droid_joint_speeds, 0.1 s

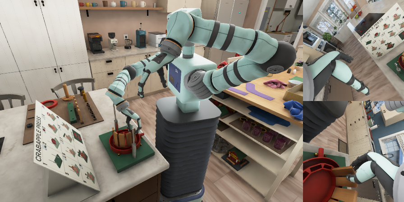R joints 84 2 -67 63 133 -79 -65, 366 218 124, 15 28 -95, -86 51 2, 18, tips 10 25 104, 18 56 105, 3 56 105. L joints 53 135 -18 122 140 -92 79, 311 392 422, 0 0 -100, -91 -42 0, 81, tips 13 10 103, 18 -89 104, 3 -90 105. Torso joints 332. Base. Camera 433 847 644, -22 -84 -49, -97 24 1

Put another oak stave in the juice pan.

[0.12, 0.32, 0.07, 0.47, -0.14, 0.40, 0.68, 0.73, 0.000, 0.000, 0.000, 0.000, 0.000, 0.000, 0.000, 0.000, 0.000, -0.02, 0.00, 0.02, 0.00, 0.00, 0.00, 0.01, 0.00, 0.000, 0.000, 0.000, 0.000, 0.000, 0.000, 0.000, 0.000, 0.000, 0.000, 0.000, 0.000, 0.00]
